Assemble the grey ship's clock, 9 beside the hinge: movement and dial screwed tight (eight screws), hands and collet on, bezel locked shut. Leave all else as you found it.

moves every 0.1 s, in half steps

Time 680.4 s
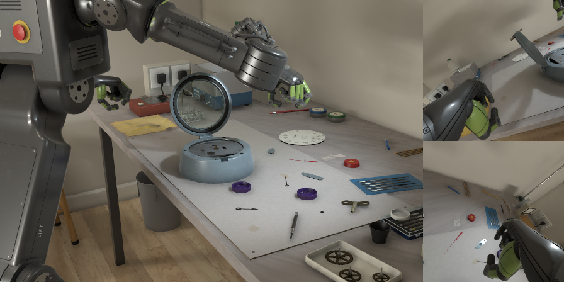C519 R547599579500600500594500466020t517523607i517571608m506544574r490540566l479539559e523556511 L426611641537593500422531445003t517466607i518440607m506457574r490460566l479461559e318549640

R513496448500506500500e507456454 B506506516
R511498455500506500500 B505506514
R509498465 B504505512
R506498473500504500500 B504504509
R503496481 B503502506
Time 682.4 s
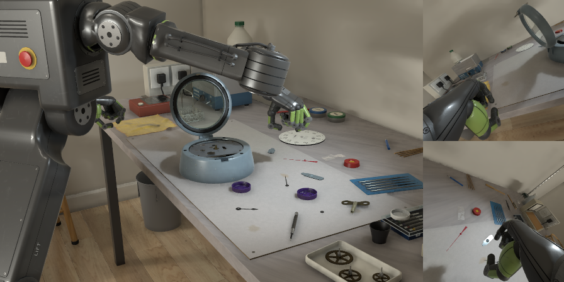C519 R547616579500600500594500466020t517523607i517571608m506544574r490540566l479539559e524560511 L420628646537593502425531442003t517466607i518440607m506457574r490460566l479461559e311565640

R497516498e503526499 L498518499e498524503
R498502499
hold
hold
hold
hold
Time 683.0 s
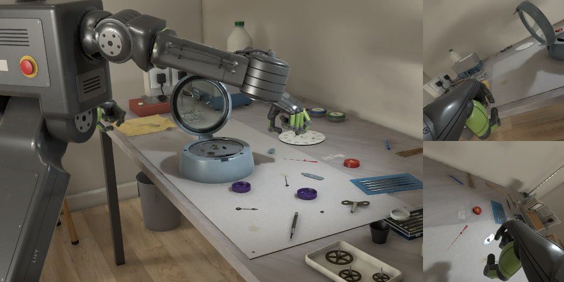C519 R547617579500600500594500466020t517523607i517571608m506544574r490540566l479539559e525563511 L420629646537593502425531442003t517466607i518440607m506457574r490460566l479461559e311568640

R499498497
R500498493 B501501502
R501498488500502500500 B501501503
R501498484 B502502505
R504496479500502500500 B502503506
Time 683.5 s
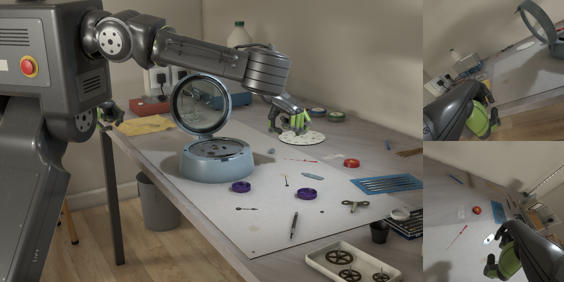C519 R547617579500600500594500466020t517523607i517571608m506544574r490540566l479539559e525560511 L419629647537593502426531441003t517466607i518440607m506457574r490460566l479461559e310568640

R505496474500504500500 B503504508
R506496470 B504504509
R509498465500504500500 B504504511
R510498463500506500500 B504505512
R511498459500506500500 B505506513
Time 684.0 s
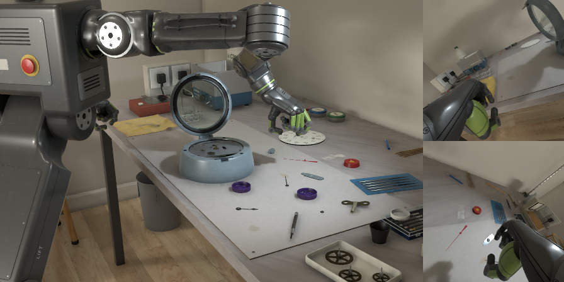C519 R547618579500600500594500466020t517523607i517571608m506544574r490540566l479539559e526540516 L413629650537593504428531438003t517466607i518440607m506457574r490460566l479461559e305568639

R510496456500506500500 B506506514
R511494452500506500500 B506507515
R513496448500506500500 B506507516
R515496445500508500500 B506507517
R516496443500508500500 B506508518
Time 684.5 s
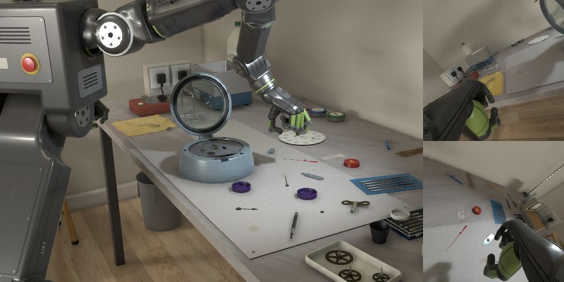C519 R547617579500600501594500466020t517523607i517571608m506544574r490540566l479539559e522519530 L404629656537593506432531434003t517466607i518440607m506457574r490460566l479461559e298568638

R514496442498506499500 B506508518
R513496441498506499500 L497498501 B507508519
R516498441500508500500 B507508519
R517498442500508500500 B507508519
R516496441500508500500 B507508519
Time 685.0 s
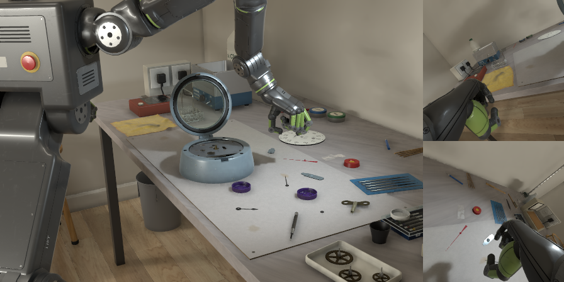C519 R547617579500600501594500466020t517523607i517571608m506544574r490540566l479539559e516509542 L394629661536593509437531429003t517466607i518440607m506457574r490460566l479461559e289568636

R516496441500508500500 B507508519
R514498442498508499500e488478499 B507508518
R515496445499506497500 B507508517
R515496445500506500500 B506508517
R513496448500506500500 B506508517
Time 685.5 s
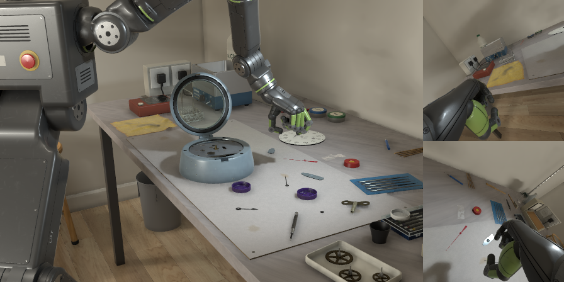C519 R547617579500600501594500466020t517523607i517571608m506544574r490540566l479539559e510503553 L383629666535593511442531425003t517466607i518440607m506457574r490460566l479461559e280568633

R512498450500508500500 B506507516
R511498452500506500500 B506506515
R512498457498506499500 B505506514
R511498462 B504506513
R510496463500504500500 B504505512
